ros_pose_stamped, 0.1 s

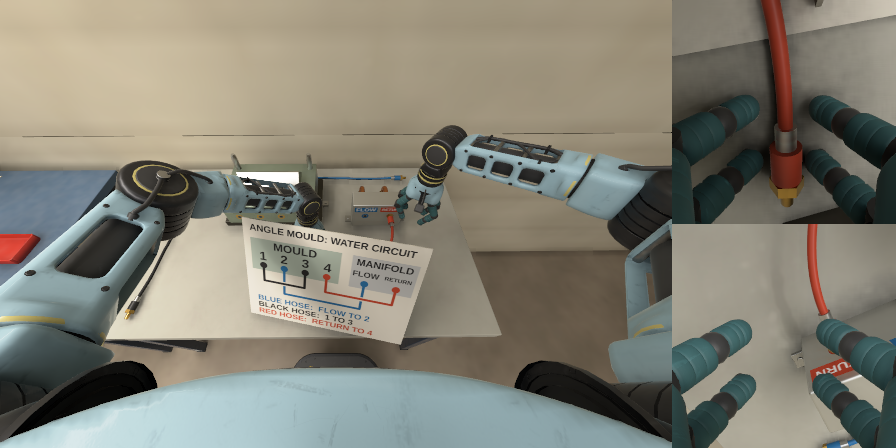R 506 -219 1016, 0 0 -100, 41 91 0, 35, tips 19 -25 131, 19 26 131, -19 26 131, -19 -26 131. L 496 82 865, -1 2 -100, 37 93 2, 27, tips 19 21 131, 19 -22 131, -19 -21 131, -19 21 131. Base. Head 0 56. Camera 126 -1 1528, 56 0 -83, 0 -100 0
right_pose: {position: {x: 0.5060, y: -0.2191, z: 1.0164}, orientation: {x: -0.210, y: -0.978, z: -0.001, w: 0.002}}
right_gripper: {position: 0.0350}
right_thumb: {thumb_x: 0.0186, thumb_y: -0.0254, thumb_z: 0.1309}
right_index: {index_x: 0.0186, index_y: 0.0258, index_z: 0.1308}
right_middle: {middle_x: -0.0186, middle_y: 0.0255, middle_z: 0.1308}
right_ring: {ring_x: -0.0186, ring_y: -0.0256, ring_z: 0.1308}
left_pose: {position: {x: 0.4959, y: 0.0821, z: 0.8654}, orientation: {x: -0.187, y: -0.982, z: -0.011, w: 0.006}}
left_gripper: {position: 0.0267}
left_thumb: {thumb_x: 0.0186, thumb_y: 0.0213, thumb_z: 0.1310}
left_index: {index_x: 0.0186, index_y: -0.0215, index_z: 0.1309}
left_middle: {middle_x: -0.0186, middle_y: -0.0208, middle_z: 0.1310}
left_ring: {ring_x: -0.0186, ring_y: 0.0211, ring_z: 0.1314}
base: {forward: 0.0000, left: 0.0000, turn_left: 0.000}
head: {pan: 0.000, tilt: 0.976}

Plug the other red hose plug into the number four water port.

right_pose: {position: {x: 0.5060, y: -0.2189, z: 1.0163}, orientation: {x: -0.210, y: -0.978, z: -0.001, w: 0.002}}
right_gripper: {position: 0.0353}
right_thumb: {thumb_x: 0.0186, thumb_y: -0.0253, thumb_z: 0.1309}
right_index: {index_x: 0.0186, index_y: 0.0256, index_z: 0.1308}
right_middle: {middle_x: -0.0186, middle_y: 0.0254, middle_z: 0.1306}
right_ring: {ring_x: -0.0186, ring_y: -0.0260, ring_z: 0.1308}
left_pose: {position: {x: 0.4960, y: 0.0831, z: 0.8657}, orientation: {x: -0.183, y: -0.983, z: -0.001, w: 0.009}}
left_gripper: {position: 0.0169}
left_thumb: {thumb_x: 0.0187, thumb_y: 0.0164, thumb_z: 0.1310}
left_index: {index_x: 0.0186, index_y: -0.0165, index_z: 0.1309}
left_middle: {middle_x: -0.0186, middle_y: -0.0158, middle_z: 0.1310}
left_ring: {ring_x: -0.0186, ring_y: 0.0151, ring_z: 0.1314}
base: {forward: 0.0001, left: 0.0000, turn_left: 0.000}
head: {pan: -0.001, tilt: 0.974}
